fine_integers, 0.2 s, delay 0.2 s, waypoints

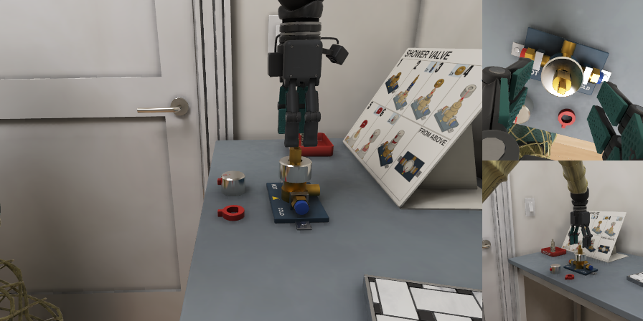R 740 -414 137, 1 0 -100, -39 -92 -1, 72. Base. Camera 429 -877 278, 39 86 -33, 91 -41 -1
74007,-41411,13674,-30749,6238,-95,7205,0,0,0

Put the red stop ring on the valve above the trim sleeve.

70610,-41310,16132,-30758,6292,-104,6006,27,5,-2
